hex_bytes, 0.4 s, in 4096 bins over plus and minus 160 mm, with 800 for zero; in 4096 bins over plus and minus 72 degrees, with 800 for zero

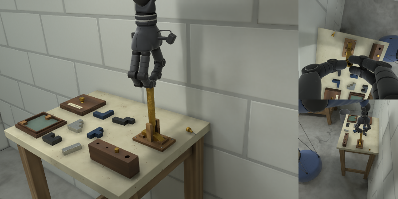R -18 313 831, -1 100 1, -52 0 -85, 3, tips 0 -14 158, 15 10 160, -15 13 161. Camera 509, -3 40 92, 100 7 0

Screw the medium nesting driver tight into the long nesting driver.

82080C801804804CD0FFF800800800800800800800800800
